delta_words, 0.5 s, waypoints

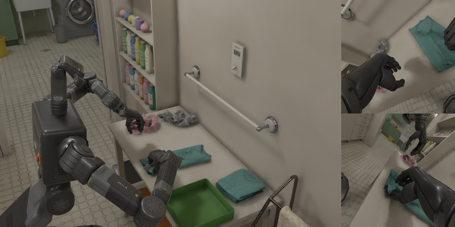R -107 1074 1333, -15 94 31, -41 -34 84, 29, tips 15 25 124, 21 69 125, 4 69 125, -13 69 122, -28 71 109. L -204 988 1526, -1 100 0, -90 -1 -44, 32, tips 15 -24 124, 21 -70 126, 4 -70 125, -12 -71 122, -28 -73 109. Base. Camera 1841, -1 50 86, 100 2 0

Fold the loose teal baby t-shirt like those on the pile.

R up 8 near 2 tipnear 2 tipright 1 close 16t500508500i500492500m500490500r500488500l501490500 L right 0 tipaway 0 open 1t500499500i500500500m500500500r500500500l500500500 B500500500
